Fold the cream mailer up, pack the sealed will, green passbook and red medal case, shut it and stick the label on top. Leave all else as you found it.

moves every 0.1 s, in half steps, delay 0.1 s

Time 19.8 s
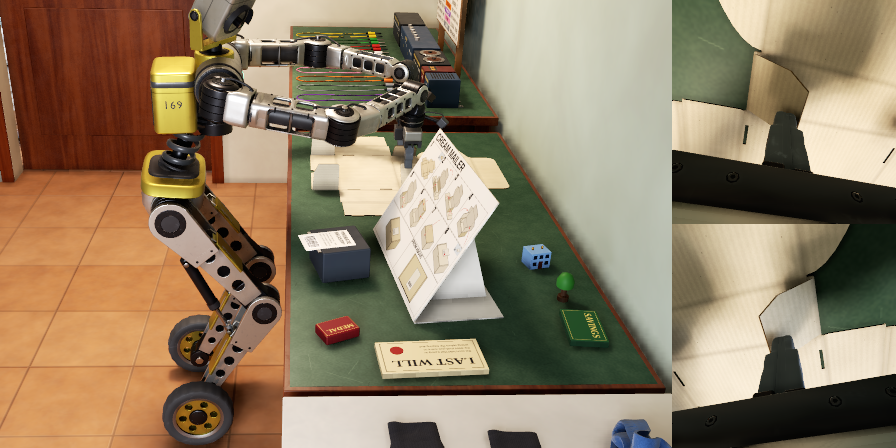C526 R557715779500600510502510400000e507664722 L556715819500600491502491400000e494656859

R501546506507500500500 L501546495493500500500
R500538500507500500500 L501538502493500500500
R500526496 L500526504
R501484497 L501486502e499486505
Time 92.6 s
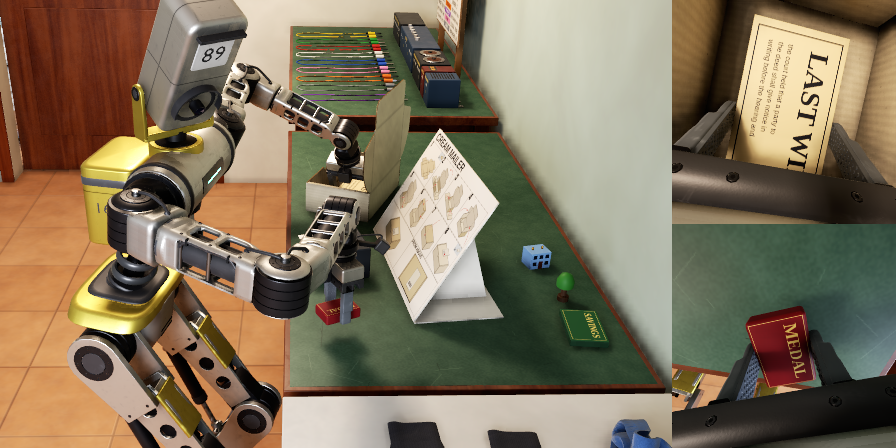C526 R503712590500600500542500409051e478656522 L519723755515591538592500461097e445644745

R501472493500522500500 L500418500
R501470493500522500500 L497392497
R502470491500522500500 L495392493497500500500
R502472491500522500500 L476416466492502503500
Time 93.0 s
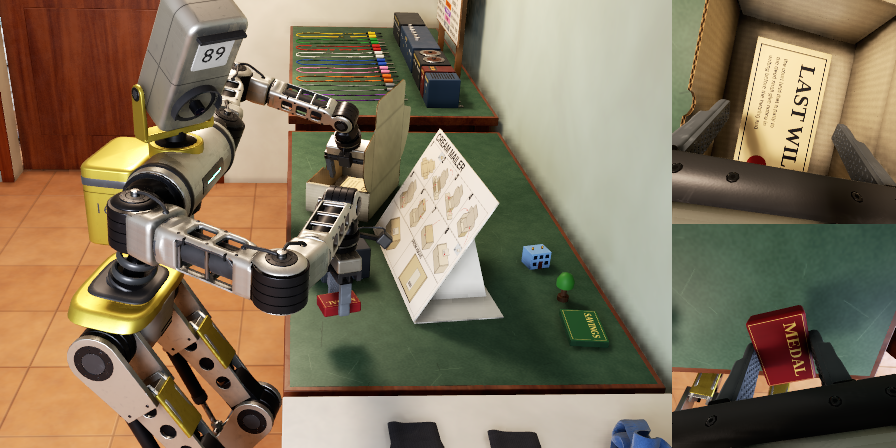C526 R504706588500600500526500403051e478653520 L519706755516591538592500461110e439643745

R501472493500522500500 L454446434486504507500
R500480494500516500500 L439470411482504508500e463498497
L437482404481504510500
L443488398481506510500
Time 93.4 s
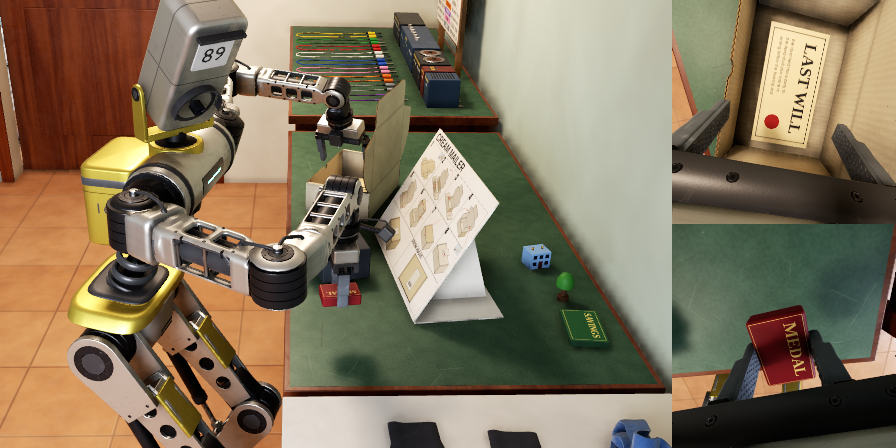C526 R504702587500600500513500401051e477652520 L509695740513595527591500459110e431642744

L452490393481508510500
L462492388482510508500
L471492386484512510500
L483492385488512508500e554516507
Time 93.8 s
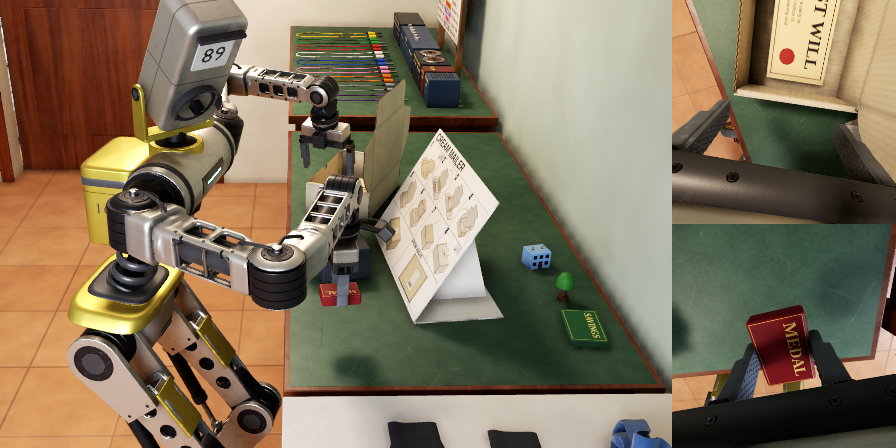C526 R504702587500600500513500401051e477652520 L499693718508599515588500453110e433642744

L493494386489512506500e577524505
L508496386495512503500
L524496389500510500500
L540498395505510497500
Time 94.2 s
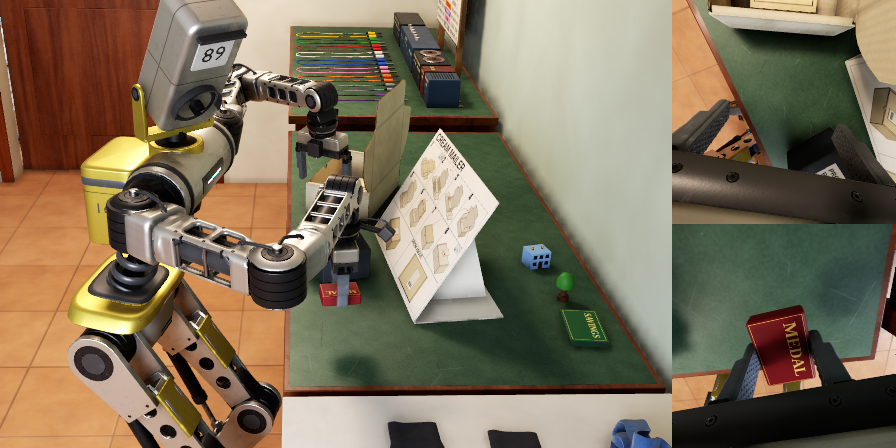C526 R504702587500600500513500401051e477651520 L499691694506599510584500445110e455648744

L552498402508510494500
L566494411512508489500
L576490418515508486500e628508418
L584488427519506484500e609478417
